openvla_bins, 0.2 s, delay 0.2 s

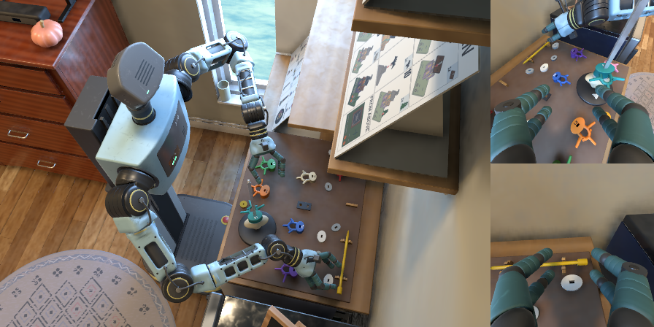R 273 354 1403, 84 46 28, -30 84 -45, 54, tips 19 -35 131, 19 35 131, -19 35 131, -19 -35 131. L 82 41 1493, 26 95 17, -96 27 -6, 64, tips 19 40 131, 19 -40 131, -19 -40 131, -19 40 131. Base. Camera 2257, -8 -50 -87

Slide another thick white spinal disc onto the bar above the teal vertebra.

128 128 128 128 128 128 124 128 128 128 128 128 128 128 128 128 128 128 128 128 128 128 128 128 128 147 128 128 128 128 128 128 128 128 128 128 128 128 128 128 128
